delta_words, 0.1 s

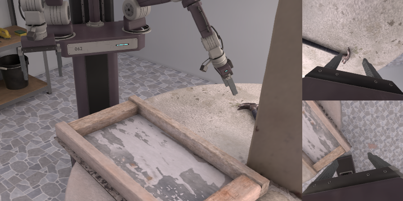R -386 541 1150, 0 100 0, -95 0 -30, 110. L 378 718 1410, 46 88 10, -20 0 98, 75. Camera 1560, 1 49 87, 100 -2 0

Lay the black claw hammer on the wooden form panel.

R right 0 L right 38 down 18 away 1 cw 1 tipright 2
